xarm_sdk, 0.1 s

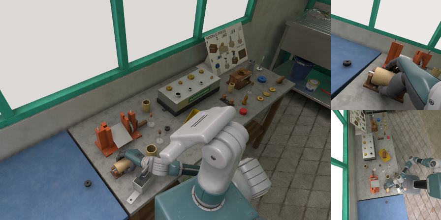R 501 93 41, 33 49 -81, 86 19 47, 45, tips 15 16 124, 21 75 125, 4 75 125, -12 73 122, -27 75 109. Base. Camera -123 232 1005, 62 -36 -69, -47 -88 3
arm.set_servo_cartesian([501.2, 93.4, 40.9, 150.0, -21.2, 114.2])
arm.set_gripper_position(394)
arm.move_thumb(15.4, 15.6, 124.3)
arm.move_index(20.7, 75.2, 125.4)
arm.move_middle(3.9, 75.0, 125.0)
arm.move_ring(-12.4, 72.8, 121.7)
arm.move_little(-27.2, 75.4, 109.4)
base.move(0.0, 0.0, 0.0)

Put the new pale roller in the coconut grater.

arm.set_servo_cartesian([500.7, 93.3, 41.5, 150.0, -21.2, 114.1])
arm.set_gripper_position(261)
arm.move_thumb(18.3, 55.2, 112.3)
arm.move_index(20.7, 51.7, 119.3)
arm.move_middle(4.1, 62.1, 122.0)
arm.move_ring(-11.9, 66.6, 120.1)
arm.move_little(-27.2, 73.2, 109.4)
base.move(-0.1, 0.0, 0.0)
